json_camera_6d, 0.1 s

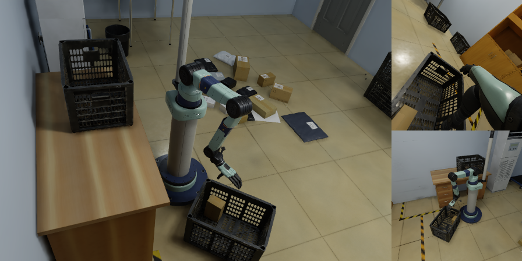R 202 314 1886, 2 87 49, 86 24 -45, 96, tips 16 -27 114, 21 120 115, 4 121 116, -13 122 113, -28 117 92. Camera 1925, 13 -73 -67
{"arm": {"position": [0.202, 0.314, 1.886], "rotation": [0.509, -0.432, 0.744, 0.860, 0.237, -0.451], "gripper": 0.096, "thumb": [0.016, -0.027, 0.114], "index": [0.021, 0.120, 0.115], "middle": [0.004, 0.121, 0.116], "ring": [-0.013, 0.122, 0.113], "little": [-0.028, 0.117, 0.092]}}

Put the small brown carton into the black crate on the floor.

{"arm": {"position": [0.219, 0.302, 1.853], "rotation": [0.592, -0.442, 0.674, 0.779, 0.099, -0.619], "gripper": 0.096, "thumb": [0.015, -0.027, 0.114], "index": [0.021, 0.120, 0.115], "middle": [0.004, 0.121, 0.116], "ring": [-0.013, 0.122, 0.112], "little": [-0.028, 0.117, 0.092]}}
